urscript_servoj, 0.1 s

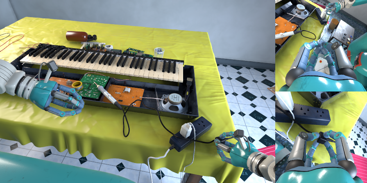R joints 114 124 -138 127 -38 7 -128, 421 -424 33, 74 41 -53, 23 -90 -37, 21, tips 0 -16 122, 17 0 122, 0 18 122, -17 0 122. L joints 58 46 -23 137 -97 68 -15, 361 38 178, 15 -85 -50, -34 -52 79, 8, tips 0 11 123, 10 0 123, 0 -10 123, -10 0 123. Torso joints 250. Camera 36 -194 559, 74 13 -66, 18 -98 2
servoj([1.9951, 2.1697, -2.4030, 2.2221, -0.6559, 0.1215, -2.2275]) # right
rq_move(213) # right
set_thumb([0.000, -0.016, 0.122]) # right
set_index([0.017, 0.000, 0.122]) # right
set_middle([0.000, 0.018, 0.122]) # right
set_ring([-0.017, 0.000, 0.122]) # right
servoj([1.0136, 0.7954, -0.4023, 2.3930, -1.6893, 1.1895, -0.2647]) # left
rq_move(240) # left
set_thumb([0.000, 0.011, 0.123]) # left
set_index([0.010, 0.000, 0.123]) # left
set_middle([0.000, -0.010, 0.123]) # left
set_ring([-0.010, 0.000, 0.123]) # left
set_torso([0.250])

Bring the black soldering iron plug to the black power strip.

servoj([1.9294, 2.1644, -2.3456, 2.2283, -0.6711, 0.1291, -2.1971]) # right
rq_move(244) # right
set_thumb([0.000, -0.013, 0.121]) # right
set_index([0.012, 0.002, 0.120]) # right
set_middle([0.002, 0.012, 0.120]) # right
set_ring([-0.016, 0.002, 0.122]) # right
servoj([1.0155, 0.7946, -0.4031, 2.3926, -1.6899, 1.1902, -0.2632]) # left
set_middle([0.000, -0.011, 0.123]) # left
